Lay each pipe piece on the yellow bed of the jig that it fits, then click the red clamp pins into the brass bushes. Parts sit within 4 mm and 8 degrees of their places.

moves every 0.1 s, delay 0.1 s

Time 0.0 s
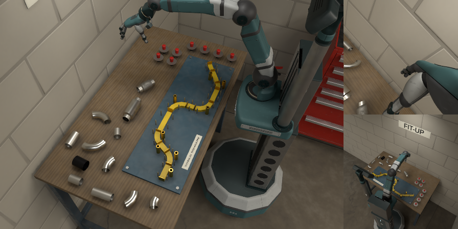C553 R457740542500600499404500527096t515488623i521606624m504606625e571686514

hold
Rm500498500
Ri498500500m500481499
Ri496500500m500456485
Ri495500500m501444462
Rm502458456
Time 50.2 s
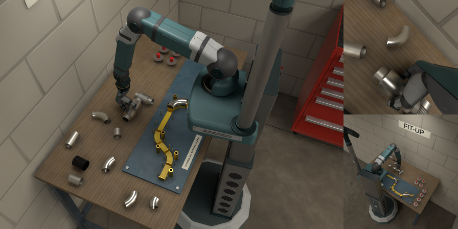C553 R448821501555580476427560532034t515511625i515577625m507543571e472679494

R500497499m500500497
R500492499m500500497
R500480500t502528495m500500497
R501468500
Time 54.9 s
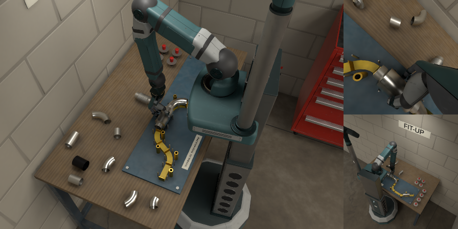C553 R491814484555580475427560533034t518512625i515578625m507545563e477667495

R501499502
R500500500500500500500
R500501500500499500500
R500502500
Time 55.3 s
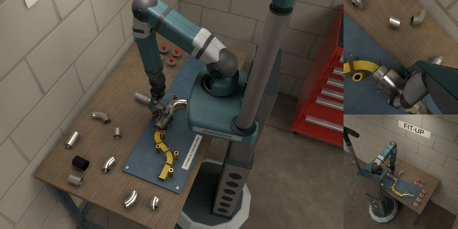C553 R491814484555580475427560533034t518512625i515578625m507545563e477667495

R500504500
R500505500
R500504501t499528495
R500503501
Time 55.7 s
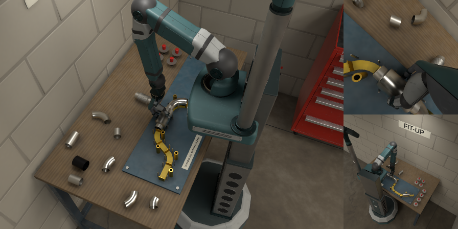C553 R491816484555580475427560533035t518512625i514577625m507545563e476669495

hold
hold
hold
Rt500515498i502486498
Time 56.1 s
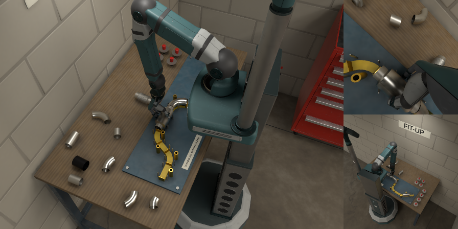C553 R490816484555580475427560533035t517512625i514578625m507545563e476669495

Rt501500500i499500500
Rt500498500i500502500
Rt500496500i500504500
Rt499495500i500507500m500499503
Ri501507500m500499507
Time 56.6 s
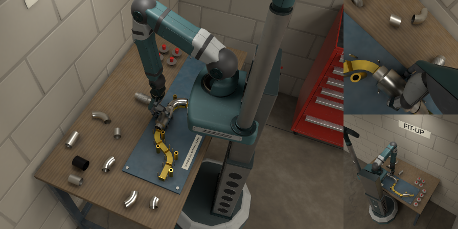C553 R491816484555580475427560533039t517509625i514580625m507545563e476669495

Rt499500500i501504500m500498507
Rt499502500i501500500m500499507
Ri500499500m500500505
R499501500
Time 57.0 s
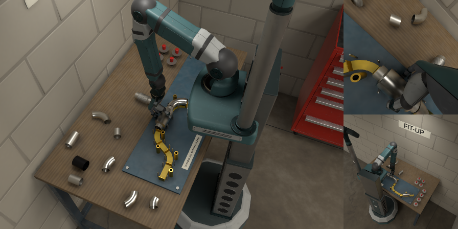C553 R491816484555580475427560533042t516507625i515586625m507543571e476669495

hold
R499500500m499500501
hold
Rm500500501
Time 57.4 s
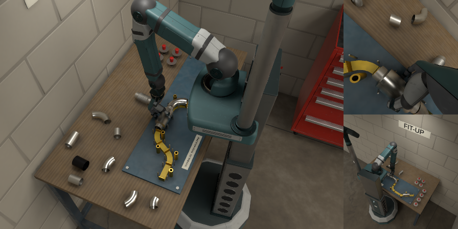C553 R490816484555580475427560533042t515508625i515586625m506543574e476669495

hold
R500498500
R500495500
R500485500
R500473500
